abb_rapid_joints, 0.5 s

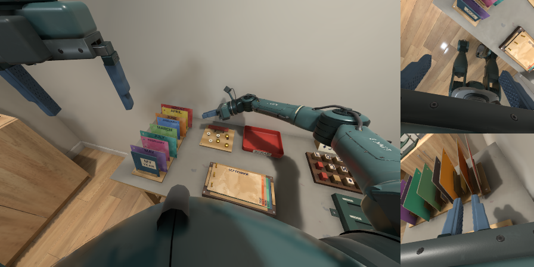R joints 71 36 -90 59 -25 47 -70, 618 -108 112, 24 88 -41, 86 -39 -34, 15. L joints 139 42 -100 114 -47 97 -109, 321 145 400, 0 0 -100, 0 -100 0, 110. Torso joints 399. Base. Head -8 47. Camera 109 -11 527, 68 -10 -73, -14 -99 0
T_ROB_R: MoveAbsJ [71.3,35.5,-90.2,59.1,-25.1,47.0,-69.7], vmax, fine, tool0;
T_ROB_R: g_MoveTo 15.2;
T_ROB_L: MoveAbsJ [139.2,41.7,-100.0,113.6,-47.5,97.1,-108.6], vmax, fine, tool0;
T_ROB_L: g_MoveTo 110.0;
Set_torso [399.1];
Set_base [0.0,0.0,0.0];
Set_head [-8.0,46.6];

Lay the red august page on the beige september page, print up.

T_ROB_R: MoveAbsJ [70.8,26.1,-87.8,47.0,-26.7,47.7,-75.8], vmax, fine, tool0;
Set_base [0.0,0.1,0.0];
